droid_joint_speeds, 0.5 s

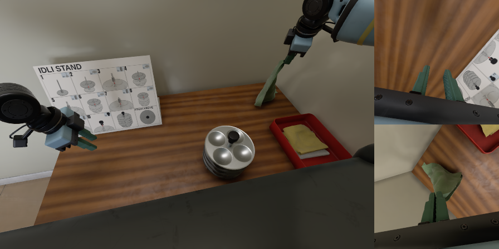R joints 129 55 -111 73 84 -79 -37, 605 -503 261, 24 -24 -94, -78 54 -33, 2. L joints 128 57 -122 114 100 -57 -30, 450 247 144, 5 -25 -97, 99 16 1, 29. Torso joints 459. Base. Camera 153 -14 566, 58 -12 -80, -20 -98 0

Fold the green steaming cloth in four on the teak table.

[0.19, -0.06, 0.02, -0.06, 0.18, -0.21, -0.17, 0.97, 0.01, 0.00, 0.00, 0.00, 0.00, 0.00, 0.00, 0.74, -0.001, 0.000, 0.000, 0.000]
